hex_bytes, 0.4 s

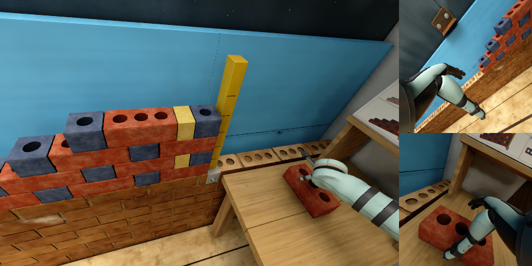R 501 512 398, 2 92 40, 96 -13 24, 81, tips 13 -20 98, 18 99 98, 3 99 99. L -479 115 -122, 0 100 0, 35 0 -94, 81, tips 13 10 103, 18 -89 104, 3 -90 105. Base. Head -22 23. Camera 1190, 9 66 74, 99 -13 0

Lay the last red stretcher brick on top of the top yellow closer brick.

7808AA885800800800000800800800800800800800800800800800800800800800000800800800800800800800800800800800800800800
